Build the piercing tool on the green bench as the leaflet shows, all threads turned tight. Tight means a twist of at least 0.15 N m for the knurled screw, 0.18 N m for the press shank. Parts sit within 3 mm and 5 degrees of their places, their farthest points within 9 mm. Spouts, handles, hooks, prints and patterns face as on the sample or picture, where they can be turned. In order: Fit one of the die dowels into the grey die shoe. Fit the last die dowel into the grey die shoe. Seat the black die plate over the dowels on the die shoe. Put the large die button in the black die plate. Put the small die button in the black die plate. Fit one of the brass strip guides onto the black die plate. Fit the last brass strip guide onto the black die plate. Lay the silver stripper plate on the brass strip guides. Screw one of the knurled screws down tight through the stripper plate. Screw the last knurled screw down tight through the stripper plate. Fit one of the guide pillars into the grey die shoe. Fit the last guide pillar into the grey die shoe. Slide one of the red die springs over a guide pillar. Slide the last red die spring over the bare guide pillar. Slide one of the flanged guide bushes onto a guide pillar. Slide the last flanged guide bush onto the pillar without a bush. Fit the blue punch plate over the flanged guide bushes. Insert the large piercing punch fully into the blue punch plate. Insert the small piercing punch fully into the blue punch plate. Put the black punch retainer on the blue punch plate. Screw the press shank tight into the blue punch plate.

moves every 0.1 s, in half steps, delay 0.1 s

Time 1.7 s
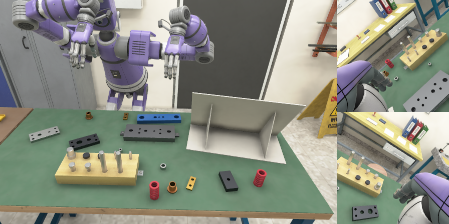C533 R421580466500600500483500401096t515488623i521606624m504606625r487607622e352547499 L503591472500600500517500599096t515512623i521394624m504394625r487393622e548591536

hold
Lm500502500
Li498500500m500519499r500511501
Li496500500m500544485r500542494
Li495500500m502556462r502564467
Li496500500m502543456r503553448
Lm502519467r503526454
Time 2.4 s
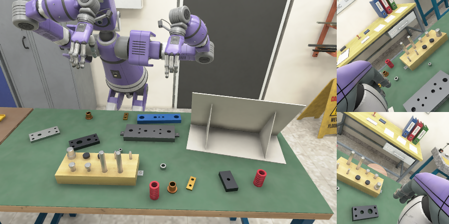C533 R421580466500600500483500401096t515488623i521606624m504606625r487607622e352547499 L503591472500600500517500599074t515512623i516395624m505452592r489456593e548591536

Lr501503475
Lm500501493r500500491
Lm500500496r500499496
Lr500500498
hold
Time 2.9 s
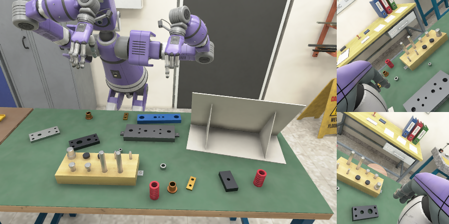C533 R421580466500600500483500401096t515488623i521606624m504606625r487607622e352547499 L503591472500600500517500599072t515512623i515395624m506456575r490460566e548591536

L502502498
L504504496500498502500
L506506496500496502500e502506500
L506508496500496502500e502510498
L508510494500496502500e502510498
Re498500500 L508510494502496504500e500514498
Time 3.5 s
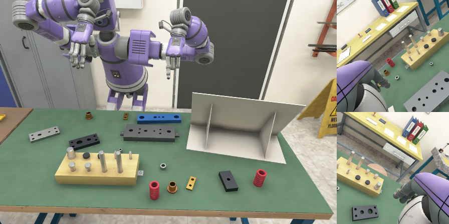C533 R421580466500600500483500401096t515488623i521606624m504606625r487607622e352548499 L505592471499600500515500599072t515512623i515395624m506456575r490460566e548593536

L508512492502494504500e498516498
Re498500500 L508514490500494504500e500516496
L506516488500496504500e498516498
L504516486500496504500e498520494
L504520486502496504500e498522492
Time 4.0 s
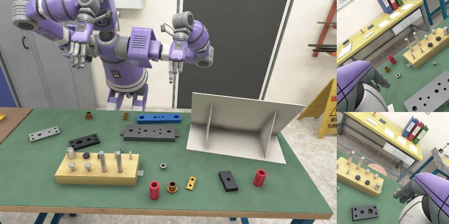C533 R421580466500600500483500401096t515488623i521606624m504606625r487607622e352548499 L507596468494600501510500600072t515512623i515395624m506456575r490460566e548598535

L502520484502496506500e496526486
L500520482502496506500e496522486
L496522480502496504500e496522484
L492522480500498504500e494522482
L488520478500500504500e492524476
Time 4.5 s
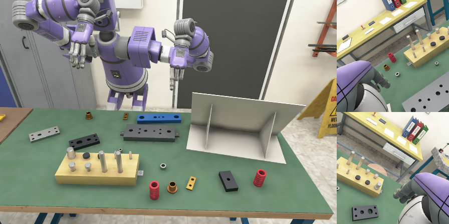C533 R421580466500600500483500401096t515488623i521606624m504606625r487607622e352548499 L506601464490599502507498600072t515512623i515395624m506456575r490460566e546604531

L486520478e492518476
L482518476500502502500e490514472
L478516474500502502500e490514470
L476514474500502502500e488512466
L474514474500504500500e488510466
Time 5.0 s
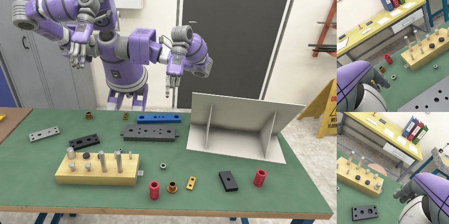C533 R421580466500600500483500401096t515488623i521606624m504606625r487607622e352547499 L502606458488599503508498600072t515512623i515395624m506456575r490460566e544608523

L472510476500504498500e490508468
L472508476498504498500e488504468
L470506478498504498500e486502466
L470504478498504496500e488500468
L472502478498504494500e488496468
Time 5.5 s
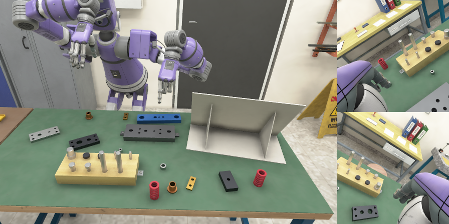C533 R421580466500600500483500401096t515488623i521606624m504606625r487607622e352547499 L494608451490599503511498599072t515512623i515395624m506456575r490460566e541608515

L476500480498504494500e488494470
L478498484498504494500e490492474
L478498486498504494500e492490478
L482498486498504496500e492490482
L484498488498504496500e494488486
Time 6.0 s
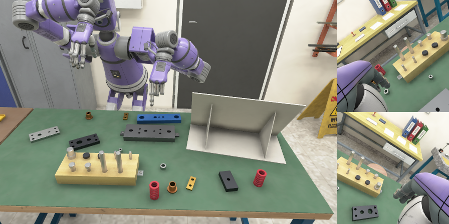C533 R421580466500600500483500401096t515488623i521606624m504606625r487607622e352547499 L488608446496600502515499599072t515512623i515395624m506456575r490460566e539606508

L486498492498502496500e496490488
L490498494498500496500e496492490
L492498494498502496500e496492492
L494498496
hold
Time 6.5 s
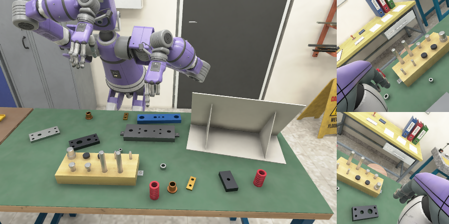C533 R421580466500600500483500401096t515488623i521606624m504606625r487607622e352547499 L485608444500600500517500599072t515512623i515395624m506456575r490460566e537604505

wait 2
Rm500499500
Ri498500500m500485500r500492501
Ri496500500m500453485r500462496 L500500498
Ri495500500m501444465r502437471
Rm502456453r502445450
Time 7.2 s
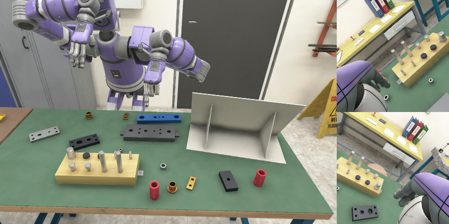C533 R421580466500600500483500401087t515488623i518605624m504574620r487583622e352547499 L485608444500600500517500599072t515512623i515395624m506456575r490460566e537604505

Ri498500500m502481463r503470453
Rr501494471
Rr500501490
Rm500500498r500501495
Rm500500499
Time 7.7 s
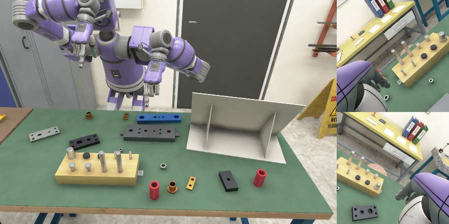C533 R421580466500600500483500401072t515488623i516605624m506544575r490540567e352547499 L485608444500600500517500599072t515512623i515395624m506456575r490460566e537604505

R504504502502500496500
R512510506508500490500
R518516508514502482500e494510496
R526522512520504474500e490510498
R534524518526506466500e488516494
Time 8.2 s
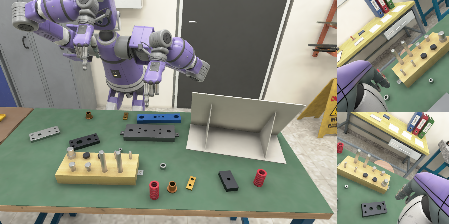C533 R426583468512599509483511402072t515488623i516605624m506544574r490540566e351549499 L485608444500600500517500599072t515512623i515395624m506456575r490460566e537604505

R542524524532510460500e486522490
R550522530540514452500e484526490 L500500500
R556514535547518446500e478532490
R558502537555522443500e478536488
R560486537567530437500e476540488
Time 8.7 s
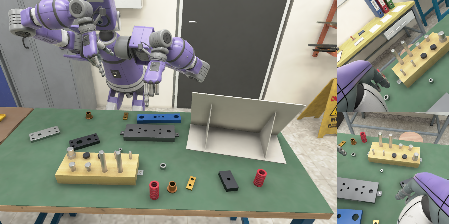C533 R443586479560568542485561422072t515488623i516605624m506544574r490540566e346556496 L485607444500600500517500599072t515512623i515395624m506456575r490460566e537604505

R560470529577536433500e474544490
R556452515587542433500e472546492
R546434496599548431500e472552492
R532422472607552433500e470554494
R515418448615554435500e472554496
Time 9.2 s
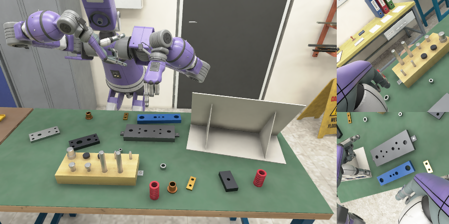C533 R456567477595482527519598497072t515488623i516605624m506544574r490540566e340569493 L485607444500600500517500599072t515512623i515395624m506456575r490460566e537604505

R497416424621556437500e472550500
R479424406625554439500e472546504
R465436400625548441500e474532508
R453450402623544443500
R447462411619540445500
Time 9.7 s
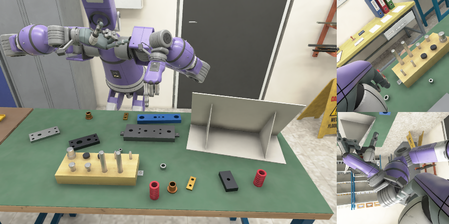C533 R449549452571452448570541558072t515488623i516605624m506544574r490540566e333578495 L485607444500600500517500599072t515512623i515395624m506456575r490460566e537604505

R441474423613538447500
R439488437604536449500
R435502447596538455500e480502514
R426522453590540461500e484504512
R418544457586540471500e478512514
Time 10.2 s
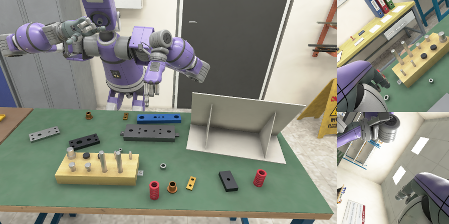C533 R430550433531505405587457526072t515488623i516605624m506544574r490540566e328579498 L485607444500600500517500599072t515512623i515395624m506456575r490460566e537604505

R414566465580540481500e482516512
R408588473578538491500e480522510
R410602487574530501500e478528514
R416606503572520509500e478532514
R424608521570512513500e482536512
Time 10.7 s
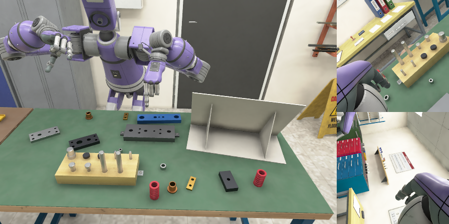C533 R404579430504571429583458463072t515488623i516605624m506544574r490540566e322585502 L485607444500600500517500599072t515512623i515395624m506456575r490460566e537604505

R434600537564502515500e484534512
R440590549560494513500e482532516
R449576558554488511500e488530512
R457560562550484510500e488528512
R463548560544482508500e490522510
